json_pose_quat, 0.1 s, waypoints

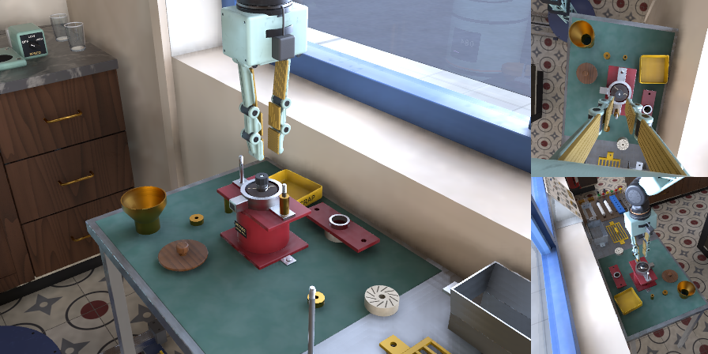R 590 -597 227, 0 2 -100, 100 1 0, 30. Base. Camera 67 -1357 677, 49 72 -49, 82 -57 -2
{"arm": {"position": [0.590, -0.597, 0.227], "rotation": [0.007, -0.704, -0.710, -0.006], "gripper": 0.030}, "base": [0.000, 0.000, 0.000]}

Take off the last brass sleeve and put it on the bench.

{"arm": {"position": [0.591, -0.632, 0.213], "rotation": [-0.002, -0.702, -0.712, -0.002]}}
